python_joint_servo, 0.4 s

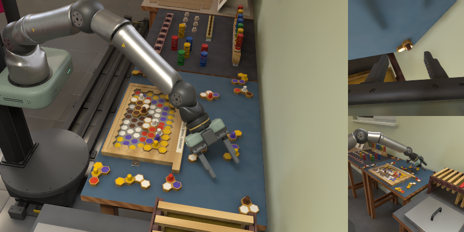R joints 20 56 -10 59 -10 16 -130, 794 -384 74, 62 -45 -64, 76 54 36, 65. Torso joints 349. Base. Camera 700 -995 779, -7 74 -67, 99 14 6
arm.servo_j([0.350, 0.984, -0.171, 1.029, -0.168, 0.288, -2.265])
arm.gripper.move(0.065)
torso.move(0.349)
base.move(0.000, 0.000, 0.000)

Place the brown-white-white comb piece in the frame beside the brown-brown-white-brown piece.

arm.servo_j([0.368, 1.284, -0.265, 0.609, -0.361, 0.189, -2.430])
